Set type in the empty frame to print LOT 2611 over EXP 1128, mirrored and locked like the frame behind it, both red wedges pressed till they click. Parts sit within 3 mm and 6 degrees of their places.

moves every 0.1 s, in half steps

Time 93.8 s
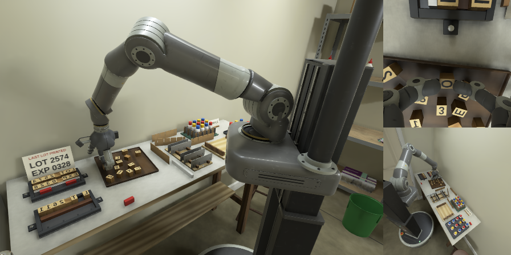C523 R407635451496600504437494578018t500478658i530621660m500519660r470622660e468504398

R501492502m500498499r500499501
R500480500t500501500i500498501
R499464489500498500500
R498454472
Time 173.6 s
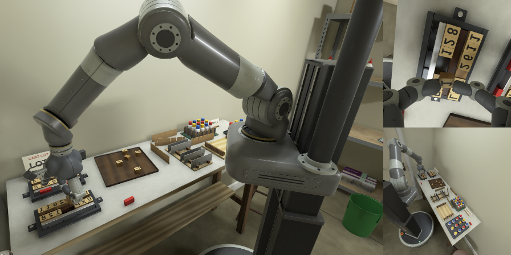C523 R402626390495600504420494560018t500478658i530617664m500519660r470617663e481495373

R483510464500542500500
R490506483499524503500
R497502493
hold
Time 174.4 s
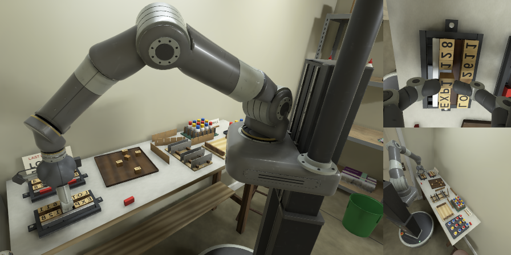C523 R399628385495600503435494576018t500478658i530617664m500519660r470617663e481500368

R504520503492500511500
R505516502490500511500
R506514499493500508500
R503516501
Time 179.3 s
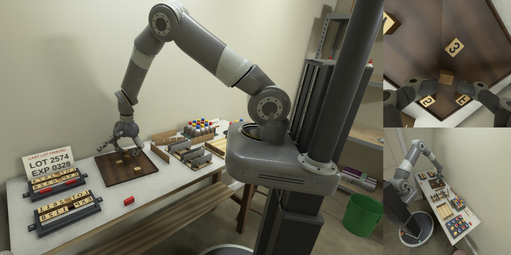C523 R424633473494600501402494518027t500474658i530625657m500524660r470625657e478489430

R501520502
R501516502
R500510500
hold
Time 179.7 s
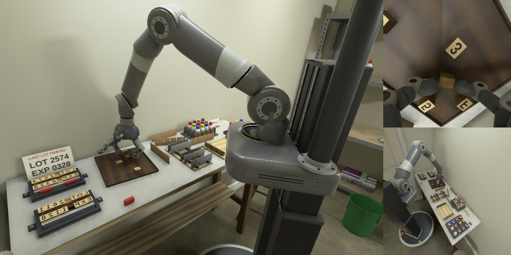C523 R425636473494600501402494518027t500474658i530625657m500524660r470625657e477491431

hold
hold
Rt500506500m500495500
hold
Rm500495500
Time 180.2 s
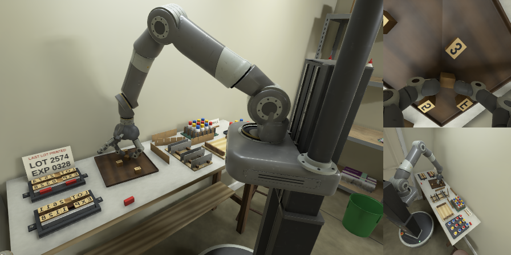C523 R425636473494600501402494518019t500478658i530625657m500520660r470625657e477491431

Rt500503500m500497500
Rt500499499i500498502m500498499r500498502
Ri500497503r500495504
Rt500500499m500497499r500494505
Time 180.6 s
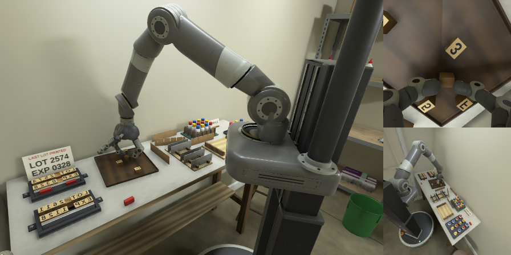C523 R425636473494600501402494518018t500478658i530623658m500519660r470623659e477491431

Ri500497502r500495504
R500496500r500497503
R500488500i500499501r500498502
R499476494i500497503
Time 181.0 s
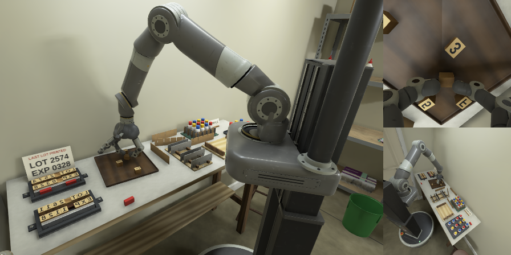C523 R424634473494600501402494518018t500477658i530621661m500518660r470618663e477490431

R498466481500504500500r500500499
R492464460502510499500i500499500r500500499
R482466431502516499500r500499500
R475474406499520498500
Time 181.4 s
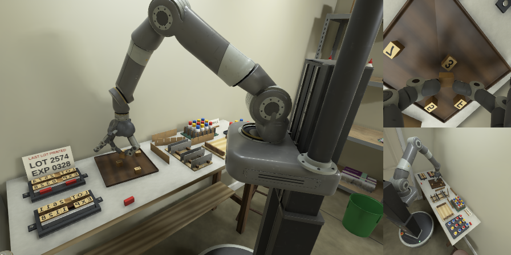C523 R421626462494600502404494527018t500477658i530615665m500518660r470617663e479485422

R473480393499524498500
R471488389500526500500
R472494385500526500500
R472498385500526500500e502512411
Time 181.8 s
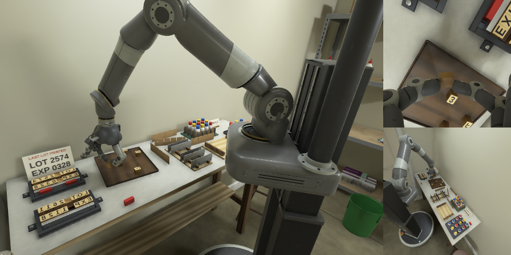C523 R415624437495600503411494545018t500477658i530614666m500518660r470616663e479484404

R470500386500524500500e504516412
R472500387500524500500e505520418
R472500387500526500500e507522421
R472504391500526500500e507526426
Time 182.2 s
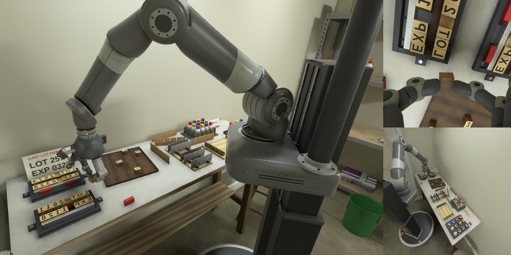C523 R408624412495600504422494562018t500477658i530614666m500518660r470616663e480488385

R472508396498524501500e507532430
R476514403498520501500e504536438
R478518413500520500500e504536447
R482516431500516500500
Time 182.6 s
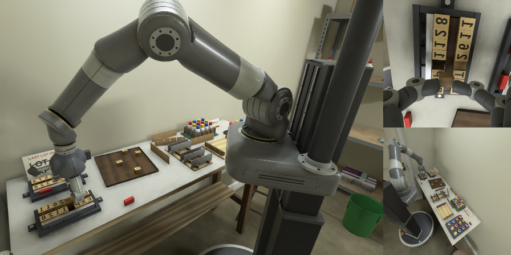C523 R403627394496600505432494573018t500477658i530614666m500518660r470616663e481496371

R489512454501510502500
R493506477499506503500
R497502490498502501500
hold
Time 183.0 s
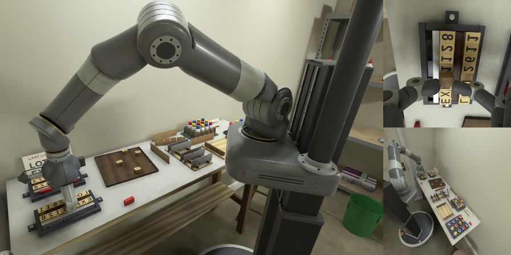C523 R402628387496600505436494577018t500477658i530614666m500518660r470616663e481499367

hold
hold
R501500502
R501502506
R501502506495500504500
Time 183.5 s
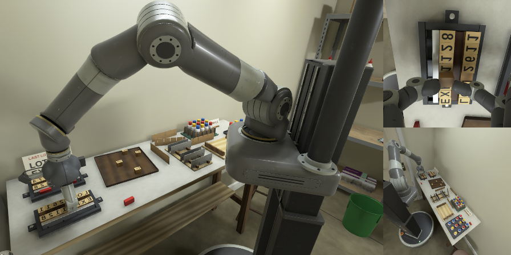C523 R402629388496600505436494576018t500477658i530614666m500518660r470616663e481499368

R504500505492500511500
R504500505488500512500
R504500503488500512500
R502504504487500515500
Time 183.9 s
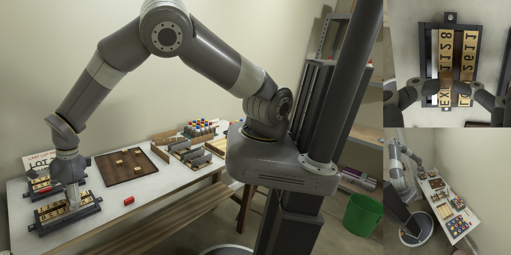C523 R402629388488599497436494577018t500477658i530614666m500518660r470616663e482493373

R506506504487500515500
R507504505492500511500
R505500506497500504500
R502502499506500490500
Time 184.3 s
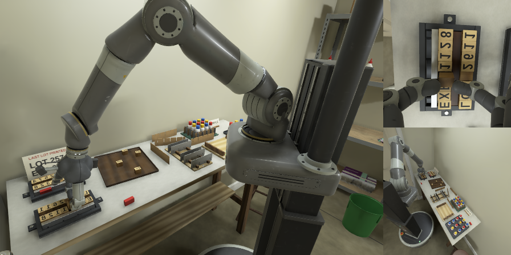C523 R403630389480598491437494577018t500477658i530614666m500518660r470616663e482489380

R497504495514500482500
R495504494516500483500
R496504497513500485500
R499508498510500489500
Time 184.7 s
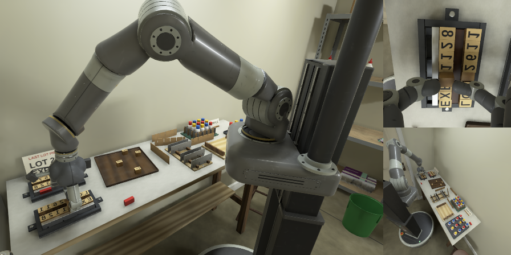C523 R403631388492600501436494577018t500477658i530614666m500518660r470616663e481497371

R498512496507500492500
R498512496505500496500
R499512498
R498512501
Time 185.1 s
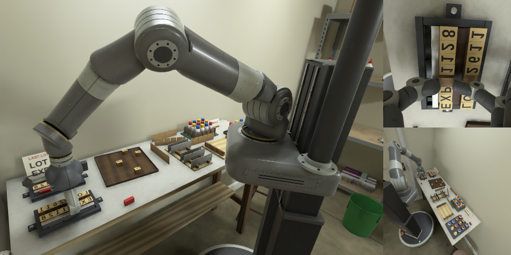C523 R403633388496600505436494576018t500477658i530614666m500518660r470616663e480501368

R500512500
hold
R500502500
hold
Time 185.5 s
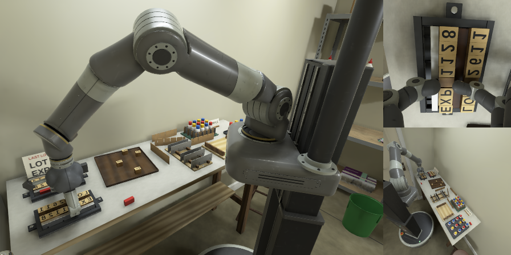C523 R402635388496600505436494576018t500477658i530614666m500518661r470616663e479502368

hold
Ri500505496
Ri500502499m500499500
Rt500499500i500501500m500501500
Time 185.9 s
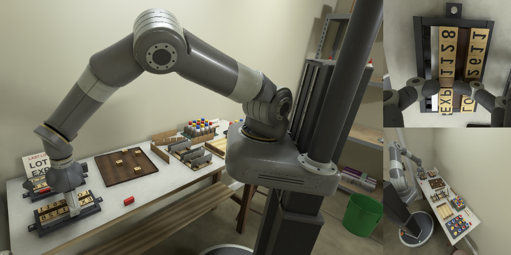C523 R402635388496600504436494576018t500477658i530615666m500518661r470616663e479502368

Rt500497500m500502500
Ri500499501m500503500
Rt500497500
hold
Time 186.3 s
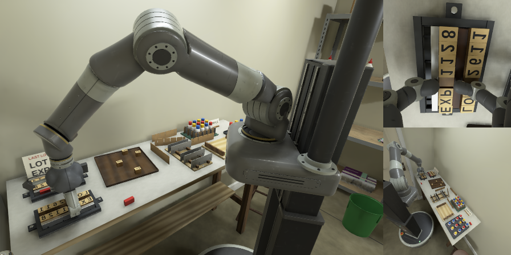C523 R402635388496600504436494576022t500476658i530614666m500521661r470616663e479502368

hold
Rt500498501
R500496500
R500494500
R503490501500502500500t500501500i500503498m500501500r500502498
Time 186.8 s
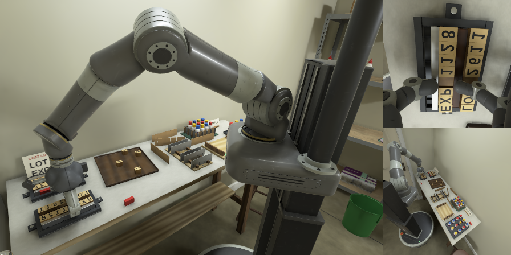C523 R402634388496600504436494577025t500473658i530614666m500522661r470616663e479502368

R508488503500506500500i500507494r500505496
R505490502i500507494m500501499r500506496
Rt500501500i500505496r500506496
Rt500501500i500508493
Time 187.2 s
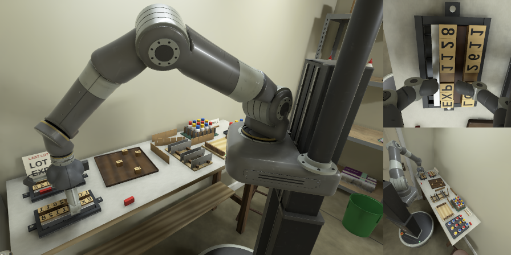C523 R403633388496600505438494578025t500475658i530618663m500522660r470623658e480501368

Ri500505496r500501499
R504498503500504500500t500496500i500505496m500505500
R521486508501522502500t500493500m500508500
R544476512503542501500t500493500r500501499
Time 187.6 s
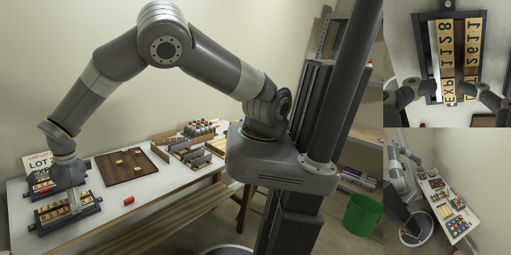C523 R406631389496600505448493585034t500471658i530623659m500528660r470624657e482499367

R564476518503560501500i500502498
R576482524502574499500m500501500e543480460
R580490528502580499500e539490457
R580496528502580499500i500503497
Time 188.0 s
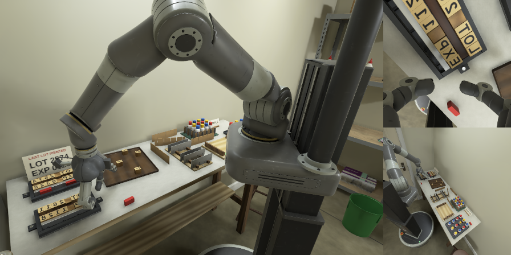C523 R421627394499600508493492599039t500468658i530622659m500530660r470625657e491494359

R582502527504580498500
R579506526504578498500
R574508525503574496500
R568512523501566497500
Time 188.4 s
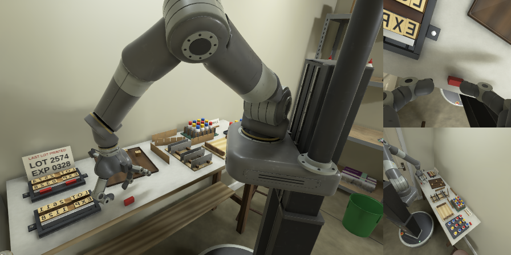C523 R440628400505600508556491582040t500467658i530622659m500530660r470625657e497494352

R551512518501550497500
R532510511501530497500
R515506504502514499500
R505502502
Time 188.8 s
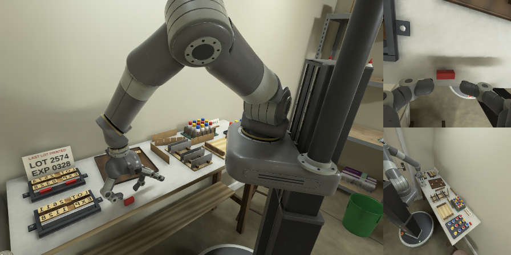C523 R447630402507599507572490569039t500467658i530622659m500530660r470625657e498495349

hold
hold
R498508501
R500518500499498498500
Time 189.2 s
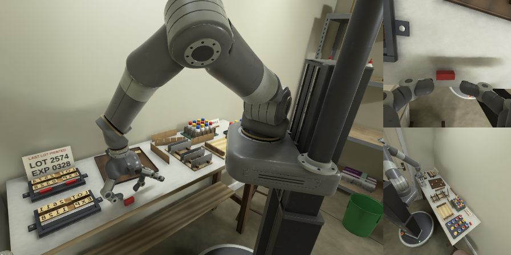C523 R446631402507599508572489569039t500467658i530622659m500530660r470625657e498496349

R500524500
R498526501500498500500
R500520500
R500510500
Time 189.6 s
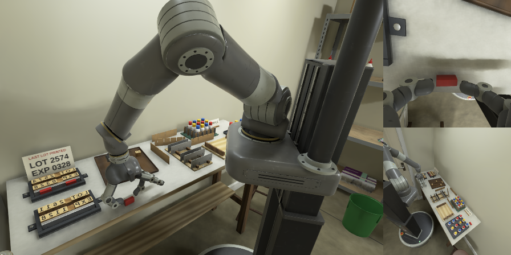C523 R446636402508599508571489570039t500467658i530622659m500530660r470625657e495499349

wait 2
R500500500
hold
Rt500505500i500503498m500496500
Rt500506500m500495500
Rm500495500
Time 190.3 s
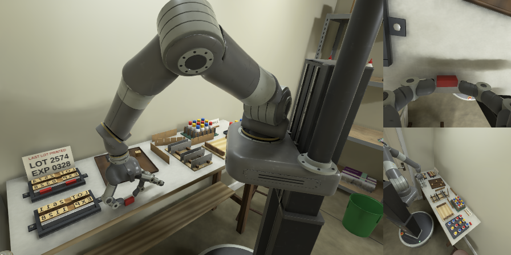C523 R446636402508599507571489570033t500471658i530623658m500527660r470625657e495500349

Rt500503500m500495500
Rt500502500m500495500
Rt500499500m500500501
Rt500499499i500498502m500498499r500498502
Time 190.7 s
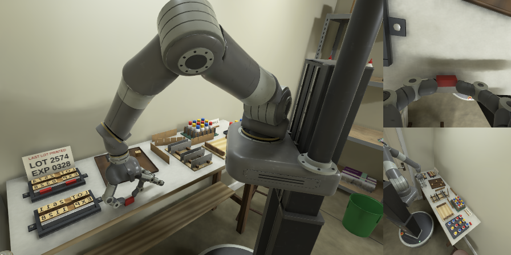C523 R446636402508599507571489570028t500472658i530624657m500524661r470625657e495499349

Ri500495504r500495504
Rt500501500i500494505m500497499r500494505
Ri500494505r500495504
Rt500502500r500496503
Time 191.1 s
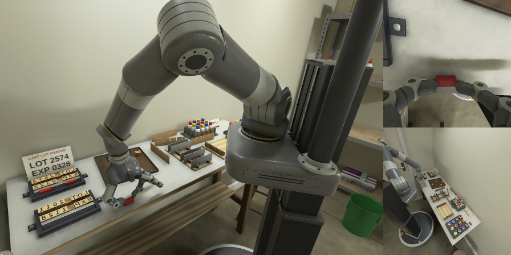C523 R446636402508599507571489570028t500472658i530618662m500523660r470619662e495500349

R497492499i500497502
R491482495r500498502
R474468483i500499501
R453458471500502500500
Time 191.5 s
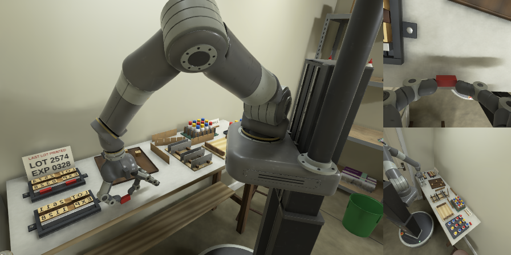C523 R442631399508599507571489570028t500472658i530616664m500523660r470617664e496498349

R431460458498504501500e504512489
R418468449498504501500r500501499e493526490
R409482444500504500500e480534496
R403494442500504500500e470544501
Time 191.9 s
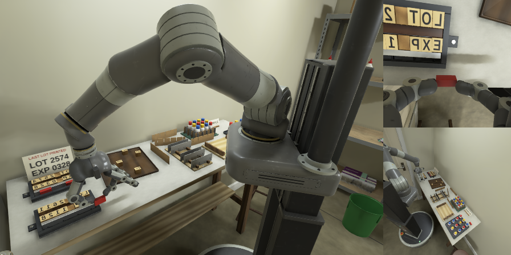C523 R423625388508599507573489567028t500472658i530616664m500523660r470617663e495503347

R403500442498504501500t500501499r500499501e465550506
R409504444497504504500
R418510449497504504500
R428514457r500501499
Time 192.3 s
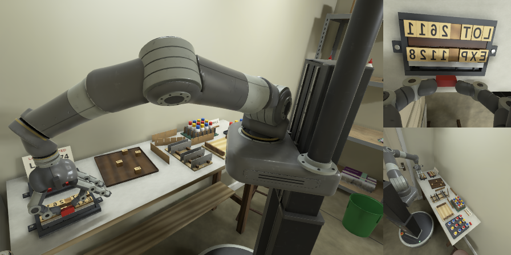C523 R404627376508600506575490565028t500472658i530616664m500523660r470616664e487515349

R447514468498502501500
R468512480499502503500
R485506492r500499500
hold
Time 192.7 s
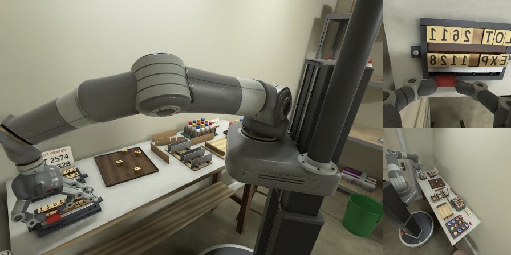C523 R398629373507600506576491564028t500472658i530616664m500523660r470616664e482521352

hold
R501500502498500501500
hold
R504504503
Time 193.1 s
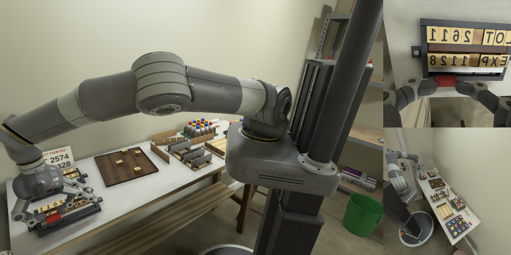C523 R398629373507600505576491564028t500472658i530616664m500523660r470616664e482521352

R504510505
R504514503
R501512502
R499508503
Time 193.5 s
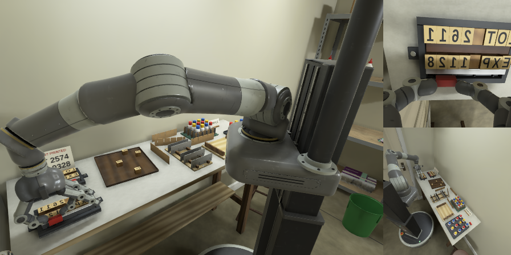C523 R398631373507600505576491564028t500472658i530616664m500523660r470616664e482522352

R497502504
R497500504
R497500504
R496504502505500496500
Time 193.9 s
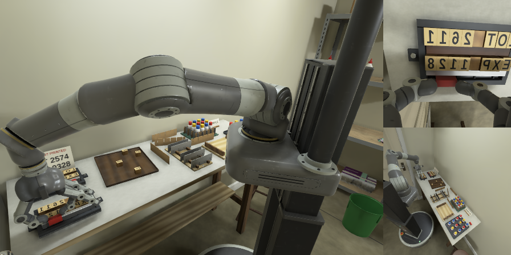C523 R398632374507600506576491564028t500472658i530616664m500523660r470616664e482522352

R496508500507500492500
R496512497510500489500
R496510497510500489500
R496506497507498492500
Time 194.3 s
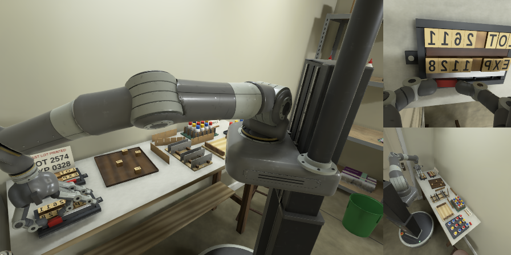C523 R397634373515598513575480563028t500472658i530616664m500523660r470616664e479529354

R496502497501500497500
R499500498495500504500
R503500501491500509500
R503500501488500512500r500500501
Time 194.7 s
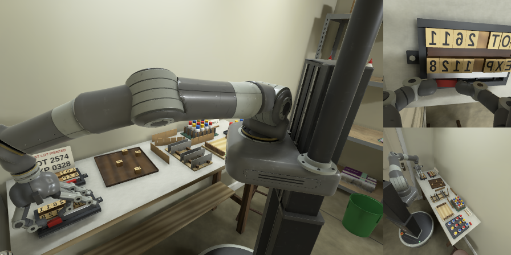C523 R397634373511599509575486564028t500472658i530616664m500523660r470616664e479528354

R504502503490500511500
R504502503495500507500
R504504500r500501499
Rr500503497
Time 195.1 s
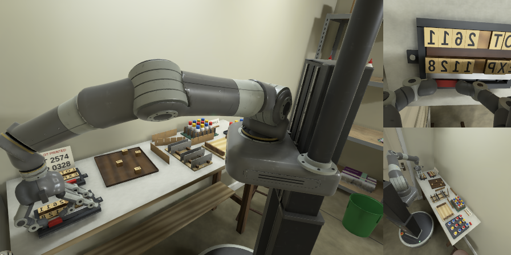C523 R397635373507600505576491565028t500472658i530616664m500523660r470616664e481524353

Rr500503498
Rr500499501
hold
Rm500498499r500499501
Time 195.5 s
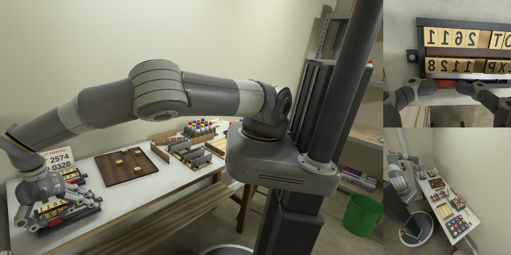C523 R397635373507600505576491565028t500472658i530616664m500523660r470617664e481524353

Rt500501500m500499500r500501499
Rt500499500m500501500r500502498
Rt500497500m500502500
Rt500496500m500504500r500504497
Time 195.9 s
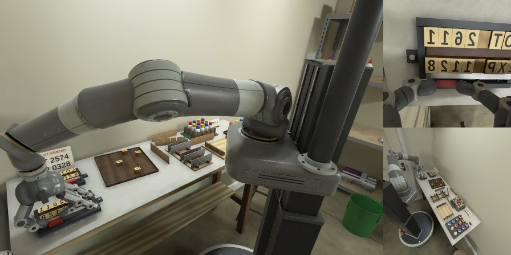C523 R397635373507600505576491565031t500471658i530616664m500525660r470615665e481524353

Ri500504497m500505500
Ri500505496r500508493
Rr500505496
Ri500504497r500505496
